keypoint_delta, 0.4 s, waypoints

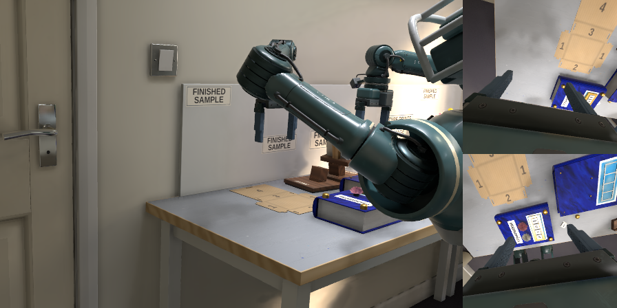R 396 181 1380, -3 100 -2, 76 4 65, 105. L 120 186 1258, -1 100 0, 76 1 65, 105. Base. Camera 404, 1 19 98, 100 -5 0

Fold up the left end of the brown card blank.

R440542542519491517436504446 L436542481454501460535498530
